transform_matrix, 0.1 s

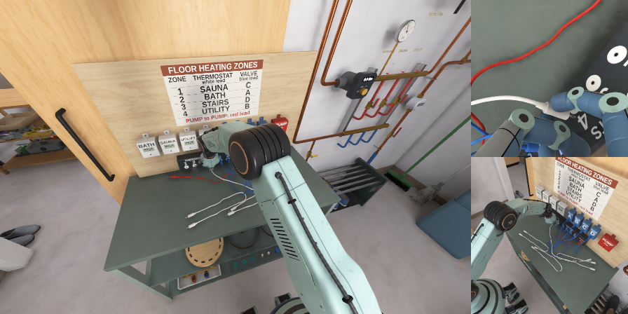R 672 144 74, 36 0 -93, 93 1 36, 19, tips 0 28 100, 11 4 134, -12 3 134. Base. Camera 53 186 685, 72 -21 -66, -28 -96 0
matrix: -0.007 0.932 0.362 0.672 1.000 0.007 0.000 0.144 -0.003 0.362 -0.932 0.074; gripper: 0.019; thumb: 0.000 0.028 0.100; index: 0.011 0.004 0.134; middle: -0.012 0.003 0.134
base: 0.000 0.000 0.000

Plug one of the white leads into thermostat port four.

matrix: 0.001 0.929 0.371 0.679 1.000 -0.002 0.003 0.144 0.004 0.371 -0.929 0.052; gripper: 0.004; index: 0.003 0.002 0.129; middle: -0.003 0.001 0.129
